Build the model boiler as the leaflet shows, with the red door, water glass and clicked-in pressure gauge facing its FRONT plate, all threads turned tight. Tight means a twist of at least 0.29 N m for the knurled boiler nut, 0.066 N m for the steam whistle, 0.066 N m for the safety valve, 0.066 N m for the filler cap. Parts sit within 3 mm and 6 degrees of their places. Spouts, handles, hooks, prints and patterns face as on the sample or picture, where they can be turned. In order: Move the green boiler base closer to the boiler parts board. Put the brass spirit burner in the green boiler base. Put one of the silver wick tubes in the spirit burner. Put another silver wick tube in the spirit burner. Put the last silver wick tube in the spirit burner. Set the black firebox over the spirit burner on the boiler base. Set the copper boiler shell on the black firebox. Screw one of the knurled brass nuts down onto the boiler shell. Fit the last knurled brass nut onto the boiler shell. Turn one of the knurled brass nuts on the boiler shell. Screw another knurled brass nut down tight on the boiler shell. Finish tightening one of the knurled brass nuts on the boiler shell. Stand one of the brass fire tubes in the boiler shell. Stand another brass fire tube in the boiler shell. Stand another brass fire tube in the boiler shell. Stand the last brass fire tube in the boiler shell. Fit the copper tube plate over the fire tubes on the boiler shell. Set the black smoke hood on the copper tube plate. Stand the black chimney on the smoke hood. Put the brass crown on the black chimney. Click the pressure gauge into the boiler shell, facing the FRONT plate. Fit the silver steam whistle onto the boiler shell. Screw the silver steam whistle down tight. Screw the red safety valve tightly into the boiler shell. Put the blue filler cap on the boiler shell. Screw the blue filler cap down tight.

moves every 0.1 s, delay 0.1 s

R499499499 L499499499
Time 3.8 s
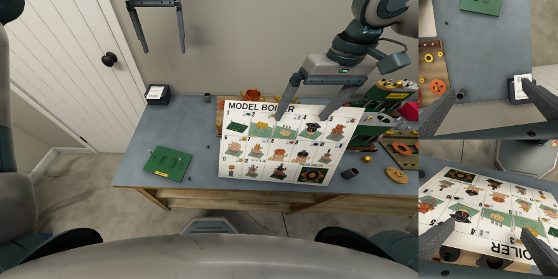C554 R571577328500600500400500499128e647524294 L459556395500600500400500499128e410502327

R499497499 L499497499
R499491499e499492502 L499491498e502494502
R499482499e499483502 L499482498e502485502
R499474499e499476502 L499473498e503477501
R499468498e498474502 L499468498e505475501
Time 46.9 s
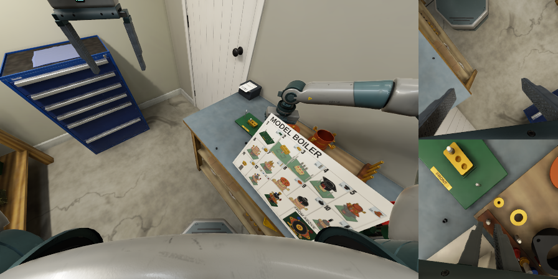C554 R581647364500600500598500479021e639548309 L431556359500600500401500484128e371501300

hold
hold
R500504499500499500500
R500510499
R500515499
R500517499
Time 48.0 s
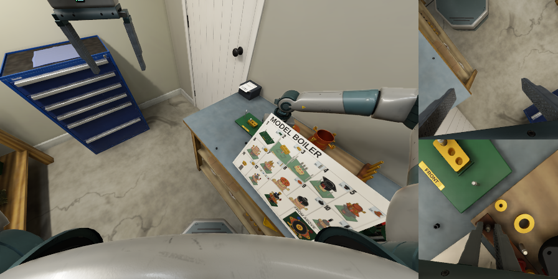C554 R581657364500600500598500480021e638554311 L431556359500600500401500484128e371501300

R500499499500500500495
hold
R500499499500500500495
R499499499500500500495
R499499499500500500496
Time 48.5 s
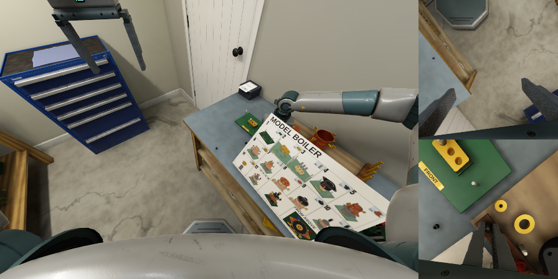C554 R581657364500600500598500480013e637554311 L431555359500600500401500484128e371501300

R500499499500500500497
R500499499
hold
R500499499501500500497
hold
hold
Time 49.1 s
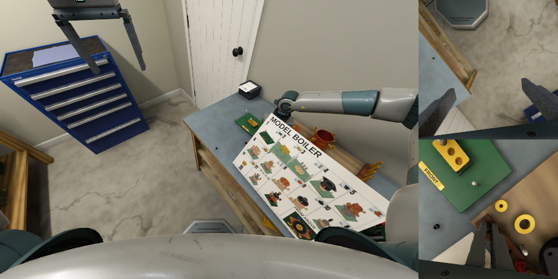C554 R581657364500600500598500480008e637554311 L431555359500600500401500484128e371501300

hold
R500490499e498494502
R500479499e500488501 Le501497503
R500463499500500500500e503481499
R500452499e504478496 Le502503502
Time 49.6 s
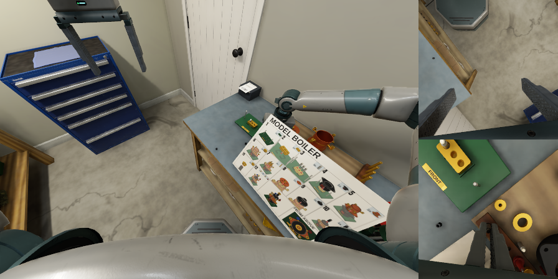C554 R581654364500600500598500480008e638553310 L431557359500600500401500484128e371502300

R499443499e505474494
R499440499e503473495
R498446502499498500500
R497456507499495500500
R494472513500491500500
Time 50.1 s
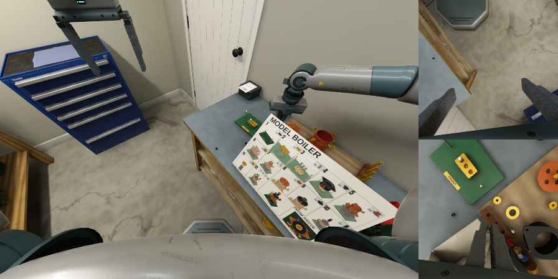C554 R581629365500600500598500482009e641541307 L431556359500600500401500484128e371501301

R492484520500487500500
R490494525500483500500
R489498529500480499500
R487503531500479500500
R486508532500478500500
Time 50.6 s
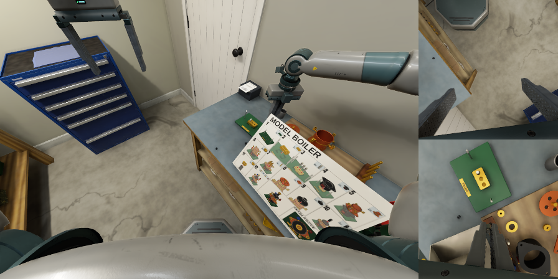C554 R577624374500600500600500503009e635538313 L431556359500600500401500484128e371501301

R487517532501479500500
R487524532501479500500
R488530532501479500500e469519524
R488535530501479500500e468522523
R489539527501482500500e468525521
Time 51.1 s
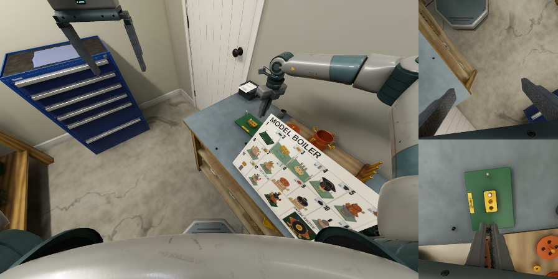C554 R571634390500600499592501539009e622545324 L431556359500600500401500484128e371501300

R491541521501485500500
R495536513501491500500
R498529506501495500500
R500517501
hold
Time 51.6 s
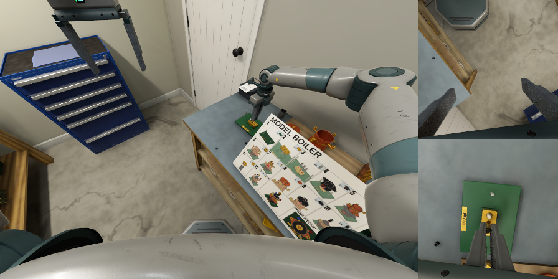C554 R568650398500600499584501555009e612554330 L431556359500600500401500484128e371501300

hold
R500499499501500500500
hold
hold
R501501499
R501503500
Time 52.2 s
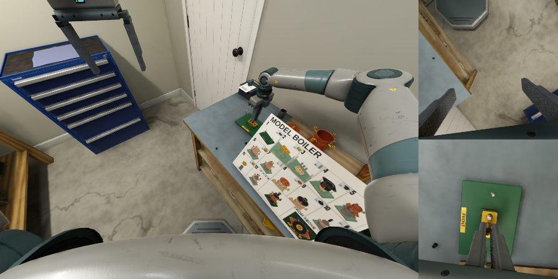C554 R568651398500600500583500555009e612555330 L431556359500600500401500484128e371501300

R500505499
R500506499
R500506499
R500506499
R500506499
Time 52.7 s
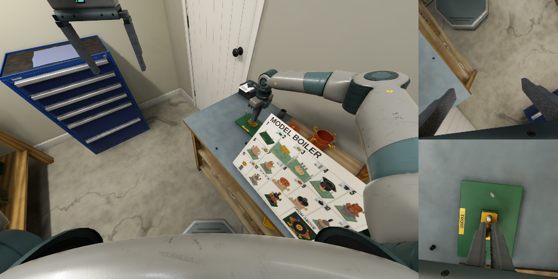C554 R568653398500600500583500555009e611557330 L431556359500600500401500484128e371501300

R500506499
hold
hold
hold
R500500499500500500509
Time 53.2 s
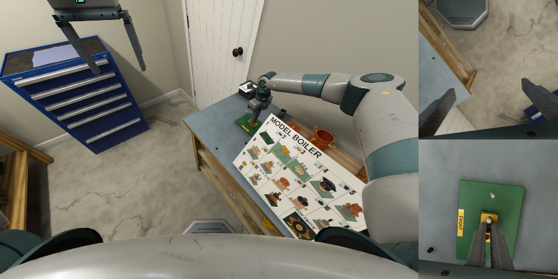C554 R568656398500600500583500555009e611558331 L431556359500600500401500484128e371501300

hold
hold
hold
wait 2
R500490498
R501479498
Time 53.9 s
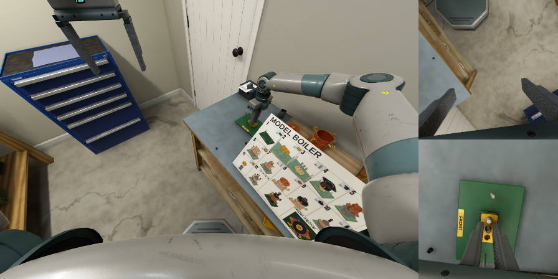C554 R568656398500600500583500555018e611558330 L431556359500600500401500484128e371501300

R501463497
R503453495
R508450487
R514454478
R521461467e532474478
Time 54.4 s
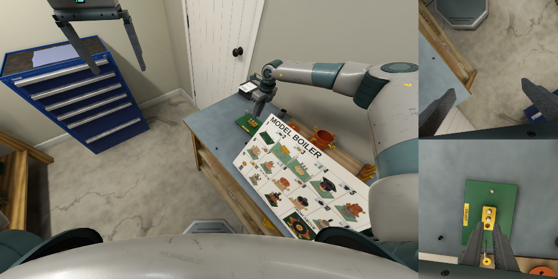C554 R569640396500600500583500555018e616550328 L431556359500600500401500484128e371501300

R526466459
R530472453
R532477450499500500503
R533484449
R533491448
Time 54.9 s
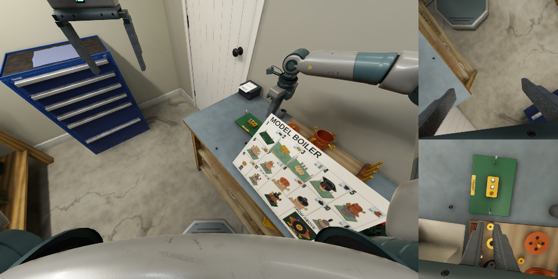C554 R579626381500600501583500555018e634539314 L431556359500600500401500484128e371501300

R532496449
R530499451
R525503459e525502465
R519508469
R512520480
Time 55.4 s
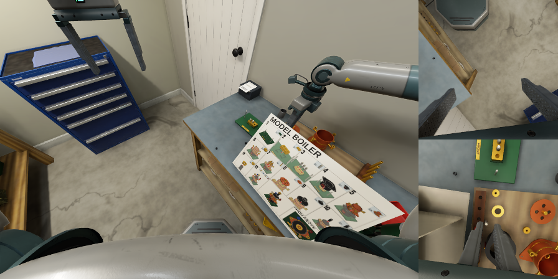C554 R594623357500600501583500555021e650540294 L431556359500600500401500484128e371501301

R508534487
R504548493
R502553496
R500546498
R499533499e495510509
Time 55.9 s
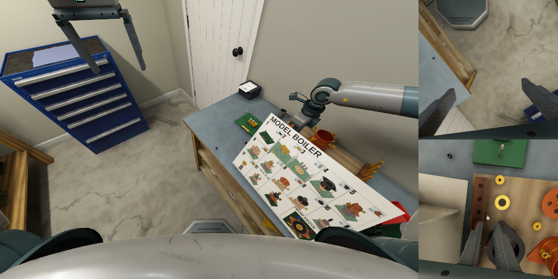C554 R598639352500600499583500555021e653546291 L431555360500600500401500484128e371501301

R499517499e496505506
hold
hold
hold
hold
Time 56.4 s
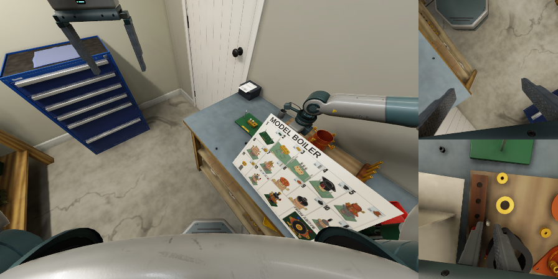C554 R598649352500600500583500555021e652550293 L431556359500600500401500484128e371501301

R500506499
R500511499
R500518499500501500500
R500521499
R500516500
R499512499
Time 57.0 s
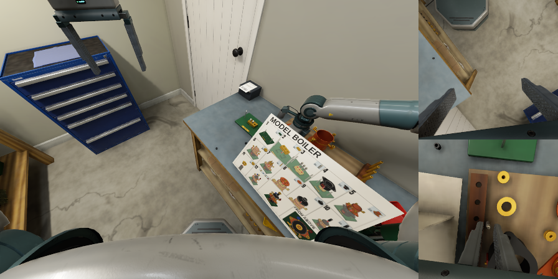C554 R598654351501600500584500555021e651552294 L431556360500600500401500484128e371501301

R499506499
R499502499
hold
R500499499500500500495
R500499499
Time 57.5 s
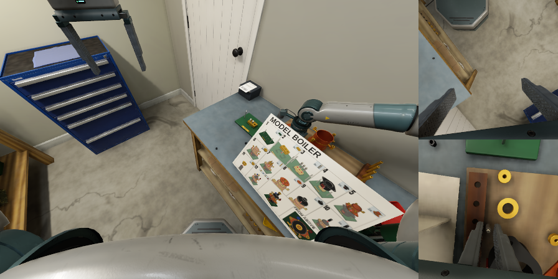C554 R598658352500600500584500555021e650554295 L431556359500600500401500484128e371501301

R500499499500500500495
hold
R499499499500500500497
hold
R500499499500500500497
